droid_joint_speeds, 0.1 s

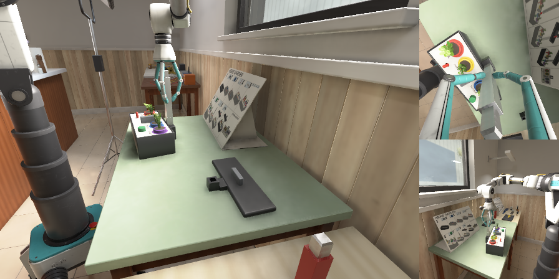R joints 102 47 -114 107 -88 75 -50, 455 -170 167, -1 -4 -100, 33 -95 3, 21, tips 0 -16 198, 13 8 198, -16 10 199. Torso joints 430. Base. Camera 109 -931 362, 54 74 -41, 81 -59 1

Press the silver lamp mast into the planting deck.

[-0.04, -0.01, -0.01, -0.02, -0.03, -0.03, 0.00, 0.80, 0.000, 0.000, 0.000, 0.000, 0.000, 0.000, 0.000, 0.000, 0.000, 0.000, 0.000, 0.000, 0.00]
